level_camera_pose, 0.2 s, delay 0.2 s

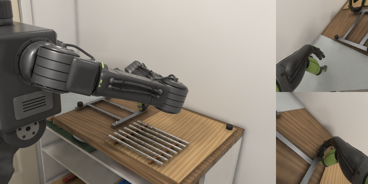R 42 491 1064, 1 100 0, 51 0 86, 20, tips 15 28 124, 24 62 125, 7 63 125, -10 43 58, -22 41 53. L -301 422 1249, 0 100 -2, -89 0 -46, 28, tips 15 -25 125, 23 -68 126, 6 -69 126, -10 -40 66, -21 -39 59. Base. Camera 524, 1 37 93, 100 -4 0
R510623516501600500551500586020t500500500i500500500m500500500r500500500l500500500 L425606562500600498411500454028t500500500i500500500m500500500r500500500l500500500 B500500500

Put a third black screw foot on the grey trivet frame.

R510623516501600500551499586025t500497500i500504501m500503500 Li500499500
